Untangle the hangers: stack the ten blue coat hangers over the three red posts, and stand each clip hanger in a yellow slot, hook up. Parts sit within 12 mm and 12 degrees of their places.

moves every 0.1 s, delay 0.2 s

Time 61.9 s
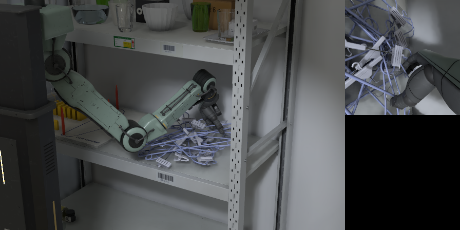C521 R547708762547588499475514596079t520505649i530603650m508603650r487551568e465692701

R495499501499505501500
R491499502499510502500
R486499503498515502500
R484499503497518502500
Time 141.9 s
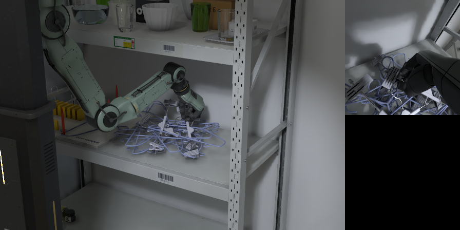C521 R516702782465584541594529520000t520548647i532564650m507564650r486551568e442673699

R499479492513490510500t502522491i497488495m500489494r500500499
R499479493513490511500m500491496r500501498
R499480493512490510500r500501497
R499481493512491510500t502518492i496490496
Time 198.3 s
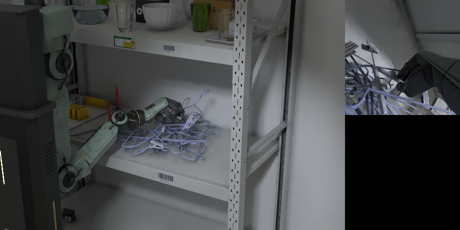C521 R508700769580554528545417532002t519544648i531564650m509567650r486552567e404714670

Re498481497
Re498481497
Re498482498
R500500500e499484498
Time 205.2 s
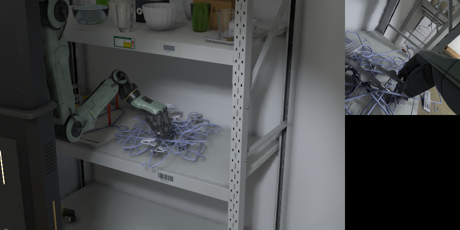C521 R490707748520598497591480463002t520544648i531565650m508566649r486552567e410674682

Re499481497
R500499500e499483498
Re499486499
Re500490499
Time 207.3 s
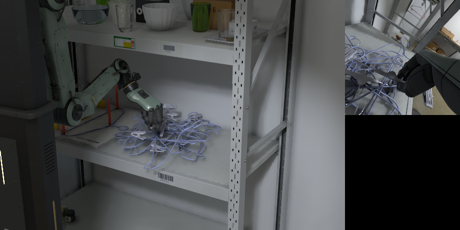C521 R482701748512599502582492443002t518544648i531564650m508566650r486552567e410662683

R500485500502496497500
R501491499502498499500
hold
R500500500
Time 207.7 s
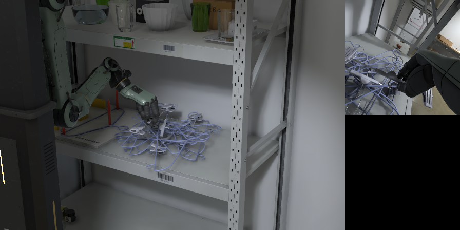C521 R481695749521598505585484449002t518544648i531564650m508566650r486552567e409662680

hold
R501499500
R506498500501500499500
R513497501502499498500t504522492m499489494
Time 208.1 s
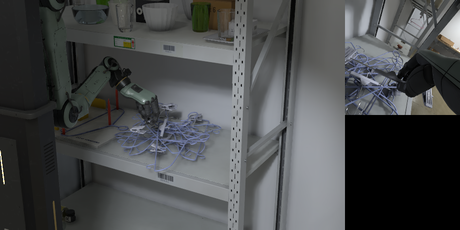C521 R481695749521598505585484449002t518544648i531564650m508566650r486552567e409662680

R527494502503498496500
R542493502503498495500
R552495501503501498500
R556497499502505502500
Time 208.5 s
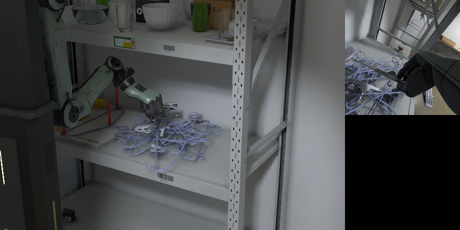C521 R490693750525596509585483450001t519544648i531564650m508566649r486552567e411662682

R556499498501507503500
R555500498501508503500
R555499498501508504500
R556499497500507504500
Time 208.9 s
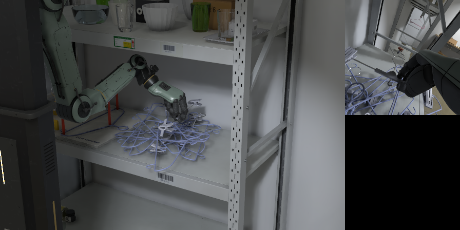C521 R514693749522597509581487444001t519544648i531564650m508566649r486552567e424659693

R553503494500504505500
R547510491501500506500
R539522484500490507500
R531534477500481508500
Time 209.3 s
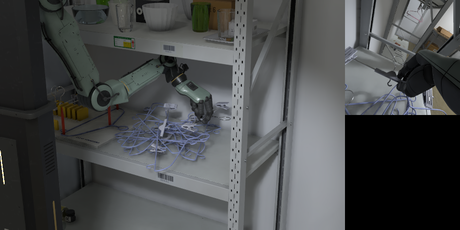C521 R538694747515599508578494437001t519544648i531564650m508566649r486552567e441651702

R526539474501478508500
R523539476501478508500
R518535482501483506500
R512530488501489503500
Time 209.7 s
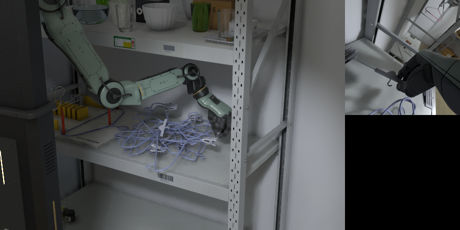C521 R551709738499600510592505460001t519544648i531564650m508566649r486552567e449650696

R505523494500494501500
R500517498
R499511500
R500506500
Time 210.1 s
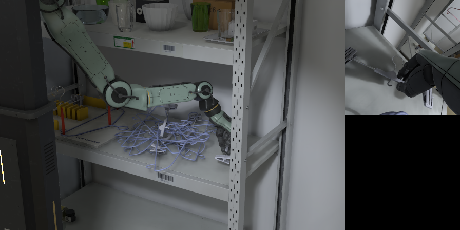C521 R555722733491599509596511475001t519544648i531564650m508566649r486552567e453648694

R500502500
hold
hold
Rt502511497i499493498m499494498
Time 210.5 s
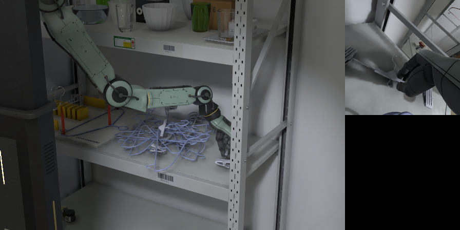C521 R555724733492599509596510474001t519544648i531564650m508566649r486552567e453648694

R500500501t501500500i500499500m500499500
Rt500499500i500501500m500501500
R500500500
Rt500500499i500501499m500501499
Rm500501499
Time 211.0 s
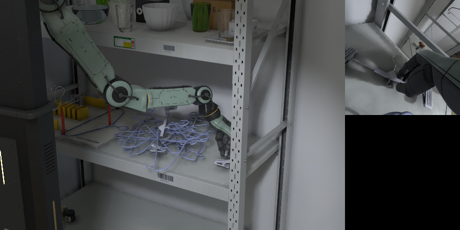C521 R555724733492599509596510474006t519542649i531566651m508567650r486552567e453648695

Rt500496500i500505500m500505500r500500501
Rt500491500i500513500m500509500r500498505
Rt500490501i499513500m500510501r500499506
Ri500508500r500499506
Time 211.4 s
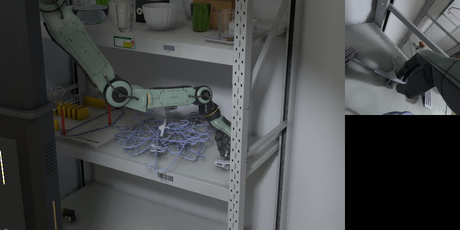C521 R555724733492599509596510474016t519537648i531572650m508573649r486551569e453648694

Rt500498500i500502500r500499506
Rt501501500r500498505
Rr500498504
Rr500499502
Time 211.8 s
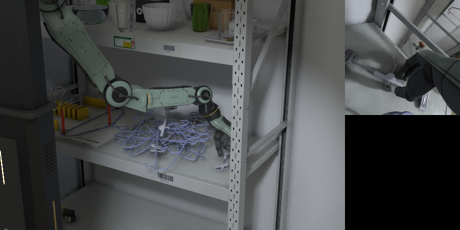C521 R555724733492599509596510474028t519532649i531580650m508579650r487549577e453648694

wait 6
R500498500
R500495500
R501487499
R502476498
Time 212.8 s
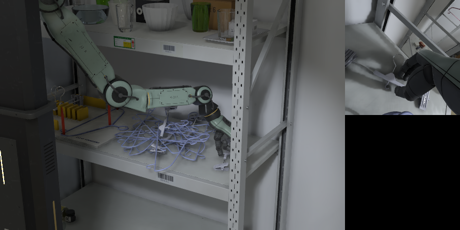C521 R555724733492599509596510474028t520533649i531580650m508579650r487548579e453648694

R502468498501500500500
R501466498
R501472498
R501484499
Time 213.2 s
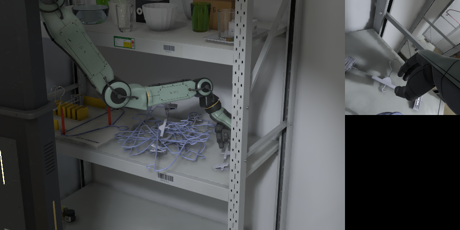C521 R556712732493599510596510474028t520533649i531580650m508579650r487548579e452649693

R501493500
hold
hold
hold
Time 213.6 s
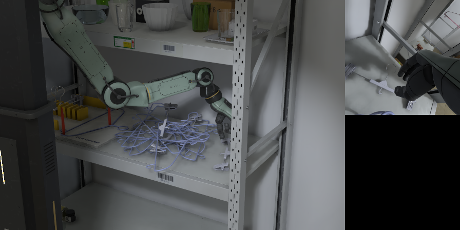C521 R556706732492599510596510474028t520533649i531580650m508579650r487548579e452649693

R501500500499497499500t500504500i500496500m500496500
R504502502499494497500t500505500i500495500m500494500
R509505505499486492500t500505500i500495500
R513507507498479487500t500503499i500498499m500498499
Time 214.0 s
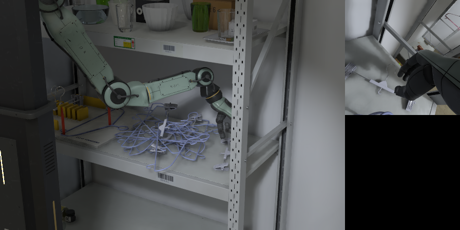C521 R557706732494599509597508479021t520536649i531577650m508576650r487548579e452649693

R515508508497476484500t500509498i499495499m500495498r500500498
R516508509497475483500t500499500i500501500m500499500r500500501
R515508508498476485500t500504499i500498500m500498499r500500499
R514507506498478486500t500497501i501501501m500502501r500500501
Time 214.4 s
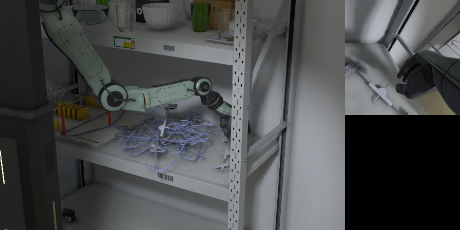C521 R564710736513599505598487514010t520542648i530572649m508571649r487548579e449651690

R512506506499482488500
R510505504500485490500m500502501
R509503504499487491500
R508504503499488492500
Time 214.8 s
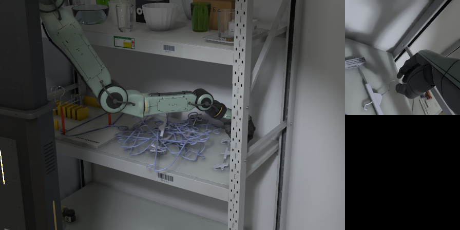C521 R570712738528596508586471542014t520540648i531574650m508573650r487548579e451650688

R507503503500490494500
R505502502500492495500
R503501501
hold
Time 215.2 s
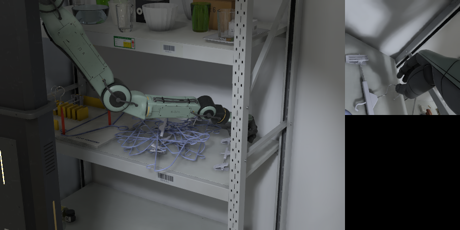C521 R574714740536593512575464555015t520539648i531574650m508573650r487548580e454649687

R500499500
hold
R500501500499500500500
R502506502496500500500
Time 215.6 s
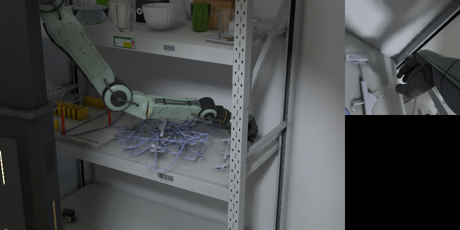C521 R574714740536592512575463555015t520539648i531574650m508573650r487548580e454649687

R505512504492501501500
R508518505489502501500
R510521506489502501500
R507518504493502501500
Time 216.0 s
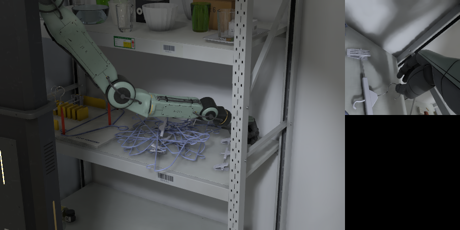C521 R576719741535594502576470558015t520539648i531574650m508573650r487548580e459645691

R504511502497501500500
R501505500
hold
hold
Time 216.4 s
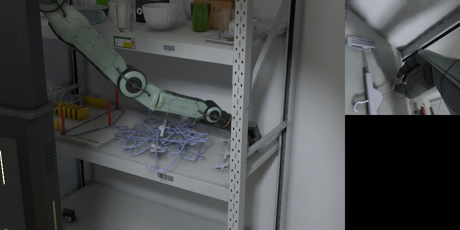C521 R579725742535594495577475559015t520539648i531574650m508573650r487548580e466639695

hold
R501502500t500501500i500497500m500498500
Rt500505500i500494500m500495500
R500502499i500494500m500495500
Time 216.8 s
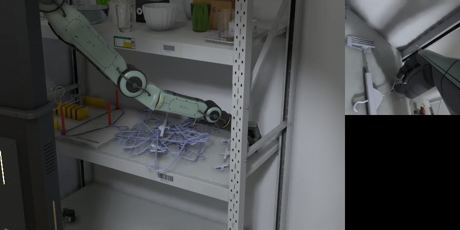C521 R579725742535594495577475559014t520540648i531573650m508573650r487548580e467639695

Rt500504500i499493499m500494499
Rt500503500i499493499m500494499
Rt500503500i500495500m500495500
Rt500503500
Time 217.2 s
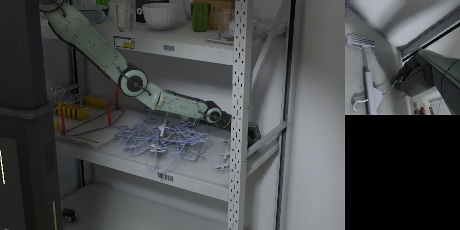C521 R579725741535594495577475559000t519545648i531564650m508565649r487548580e467638695

Rt500503500
Rt500499500
Rt501504499i499497499m500497499r500500499
Rt501508497i498495498m500495498r500500496
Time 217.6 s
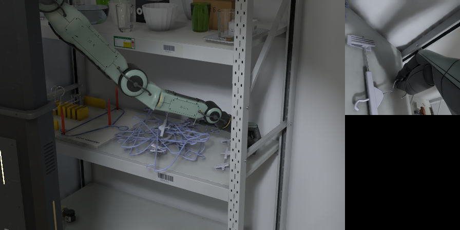C521 R579725741535594495577475559000t519548648i531561650m508562650r487548579e467638695

Rt501506498i499497498m500497498
Ri499496499r500500496
R498496501502500499500r500500497
R494491501503499498500t501505498m499497499r500500497
R490486500505499496500t501506498r500501497
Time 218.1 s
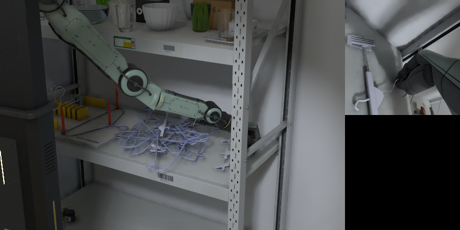C521 R579725742535594496577474558000t519549648i530560650m508561649r487548574e466639695

R488481501507499494500t501507498i499496498r500501497
R486478501508498494500t501509497i499495498m500496498r500501497
R485477501509498494500t501510497i499495498r500501497
R485477501508499494500t502511497i499494498m500495498
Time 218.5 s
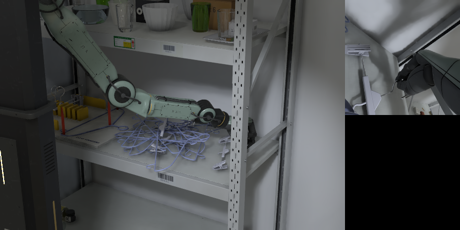C521 R574716742542591505573463557000t519549648i530560650m508560649r487549570e453649689

R485477500507499495500t502512495m499494497r500501498
R485475499507499495500i498493497r500502499
R484474498507499495500t501513495
R484475498506499496500
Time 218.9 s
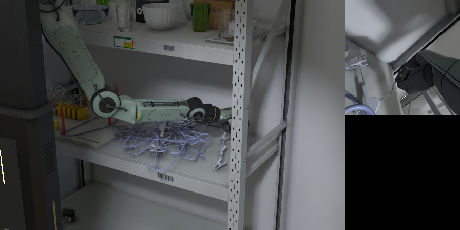C521 R567705743549586516569451553000t520550647i531559650m508560649r486551568e441655685

R485476498506500496500
R486476499505500497500
R486476500
R485476501501500499500t502512496
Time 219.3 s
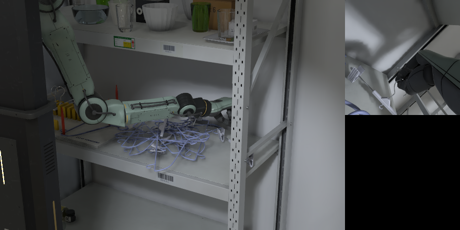C521 R560694742554581524565442549000t519550647i531559649m507560649r486552567e432659681

R485475501501500498500
R487478501t502510497i498495498
R491484501t502512496i498494498
R495492501501500500500
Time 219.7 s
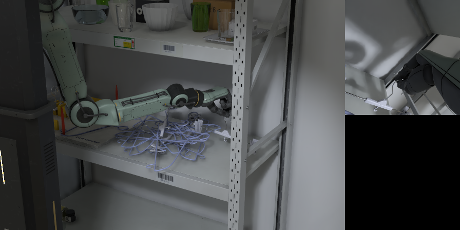C521 R554683743555580524564440548000t519551648i531559649m507560649r486552567e425660679

hold
R500500500
hold
hold
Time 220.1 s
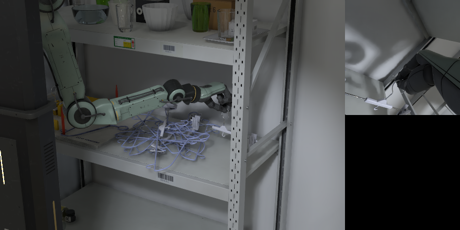C521 R553681743555579525564440548000t519551648i531559650m507560649r486552567e424661679

R499498501500499500500
R497496504502499500500
R491489510506497501500
R484483517510495502500
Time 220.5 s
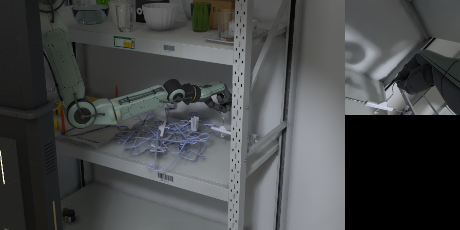C521 R552681744555579526564439548000t519551648i531559650m507560649r486552567e424661679

R480477522513493503500
R477473526515492503500
R475471529516491503500
R474471530517491504500
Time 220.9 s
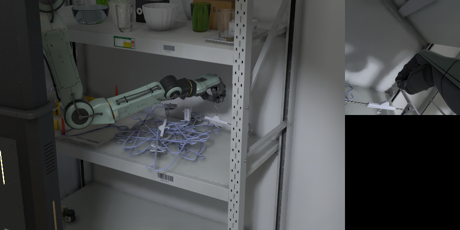C521 R543671754549574546562433542000t519551648i531559650m507560649r486552567e421661678

R475471529517491504500
R476472529517491503500
R476473528516492503500
R475475528515491503500
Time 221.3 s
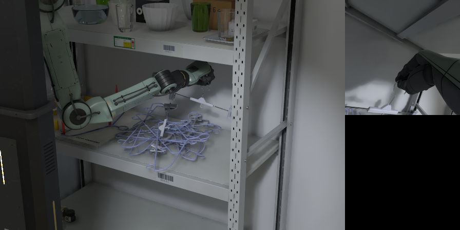C521 R532657768538562569560427532000t519551648i531559650m507560649r486552567e420662679

R472480527512491502500
R468487525509491500500
R463496523506490498500
R460502522502490497500
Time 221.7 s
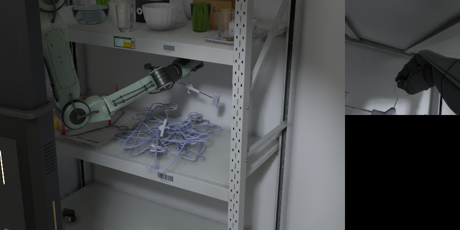C521 R519648781526549583559424527000t519551648i531559650m507560649r486552567e417662679

R458504522501490496500i498495497
R457505521501490495500
R458506521500490495500
R458506521500490496500
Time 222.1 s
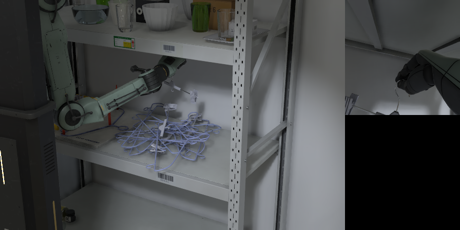C521 R500649791517546587549419533000t519551648i530559649m507560649r486552567e412662677

R458506522500490496500i498493498
R457506522500489495500
R456506522500489495500
R455506523500489495500
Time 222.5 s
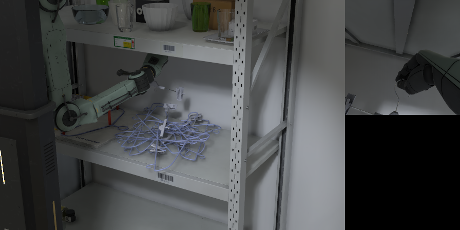C521 R480652801507545589538416540000t519551648i530560650m507560649r486552567e409663676

R455506523500489495500t502509497i499494498m500495498r500500499
R457505522500489496500t501501499i500499499m500499500r500501498
R458505521500490496500t501500500m500500501r500499501
R458505521500490495500i500499500m500499500r500498504
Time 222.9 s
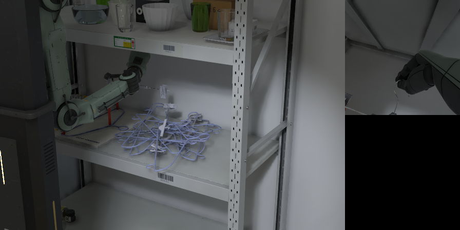C521 R460655811496545589525414545000t519550648i531559650m508560649r486552566e409663677

R458506522500490495500m500500499r500498505
R458505522500490496500
R458505522500490496500r500499502
R458505522500490495500m500499500
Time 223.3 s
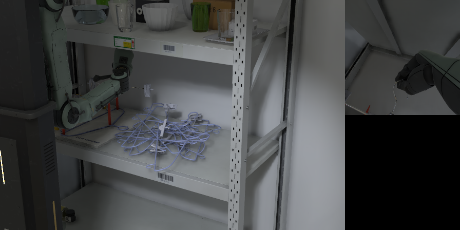C521 R440657821487546588512413548000t519549648i531560650m508561649r487550571e410662680

R458505522500490495500r500500501
R458506521499490496500r500500501
R459507521499489496500
R460510521498489495500
